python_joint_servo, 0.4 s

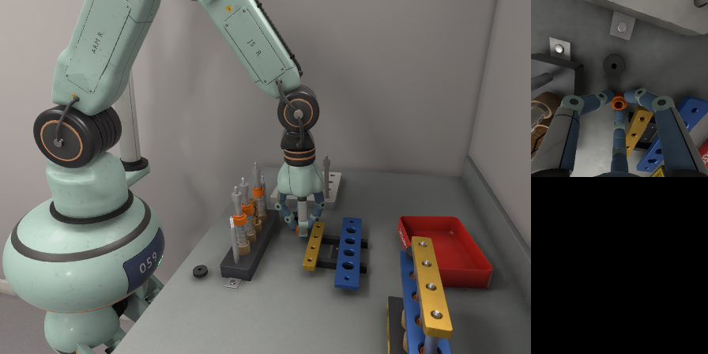R joints -9 22 118 -2 31 27, 398 65 14, 0 0 -100, 96 -28 0, 20, tips 0 -18 146, 15 8 146, -17 10 146. Torso joints 255. Base. Camera 511 -525 406, -27 87 -41, 96 26 -7
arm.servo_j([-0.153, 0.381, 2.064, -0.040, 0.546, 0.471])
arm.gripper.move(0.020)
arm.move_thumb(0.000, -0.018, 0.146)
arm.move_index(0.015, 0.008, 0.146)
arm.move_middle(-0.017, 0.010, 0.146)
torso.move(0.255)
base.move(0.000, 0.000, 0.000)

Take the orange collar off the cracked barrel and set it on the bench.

arm.servo_j([-0.153, 0.381, 2.064, -0.040, 0.546, 0.470])
arm.gripper.move(0.033)
arm.move_thumb(0.000, -0.026, 0.147)
arm.move_index(0.022, 0.013, 0.147)
arm.move_middle(-0.024, 0.014, 0.146)
